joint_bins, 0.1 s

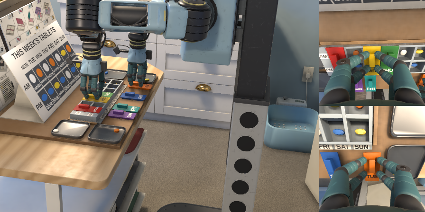R joints 60 53 -89 132 -119 86 -11, 312 -145 819, 0 0 -100, 3 -100 0, 21, tips 19 -19 131, 19 19 131, -19 19 131, -19 -19 131. L joints 95 22 -116 102 -90 65 -12, 416 48 835, 0 0 -100, -2 -100 0, 9, tips 19 13 130, 19 -12 131, -19 -10 130, -19 12 130. Torso joints 682. Base. Camera -84 1421 1492, 17 -88 -43, -98 -21 3

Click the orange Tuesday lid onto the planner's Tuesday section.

128 128 128 128 128 128 128 38 128 130 128 128 126 128 128 126 128 128 130 128 128 128 128 128 128 128 128 0 128 130 129 128 124 130 128 124 130 128 132 130 128 128 128 128
